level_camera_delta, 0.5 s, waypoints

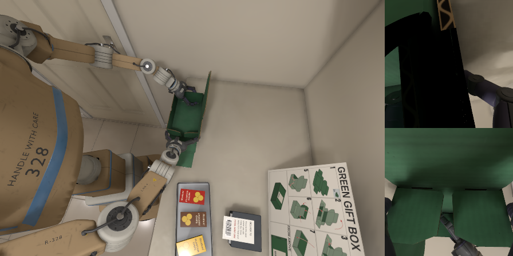R -81 799 323, 15 67 73, -98 1 20, 126, tips 0 -81 142, 0 82 142. L -12 809 532, 66 74 -9, 25 -11 96, 18, tips 0 20 145, 0 -15 144. Base. Camera 1670, -4 91 41, 100 4 0

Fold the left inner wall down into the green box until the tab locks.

R500500500500500500500t500501500i500499500 L498497500499499499482t500494499i500505499 B500500500
